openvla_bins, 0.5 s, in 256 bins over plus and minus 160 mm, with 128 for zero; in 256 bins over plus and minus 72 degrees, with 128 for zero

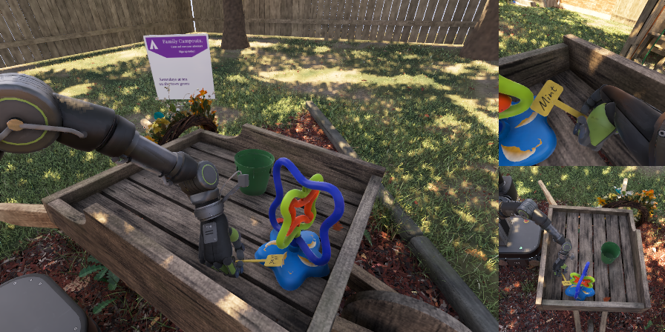R -18 218 569, 49 67 55, -12 68 -72, 0, tips 18 37 97, 22 57 95, 6 50 67, -12 46 60, -26 44 55. Camera 939, -3 -83 -56

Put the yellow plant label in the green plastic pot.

123 125 127 128 128 128 0 128 129 129 128 128 128 128 128 128 128 128 128 128 128 128
